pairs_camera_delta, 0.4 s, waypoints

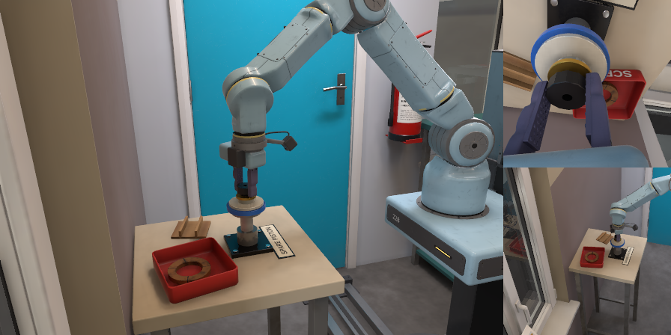R -2 45 829, 3 95 32, 63 23 -74, 34. Camera 442, -4 -95 -32

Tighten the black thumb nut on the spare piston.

position x=-15 y=+2 z=-4 rotation rx=+1.2 ry=+49.3 rz=+16.5 grip=-10
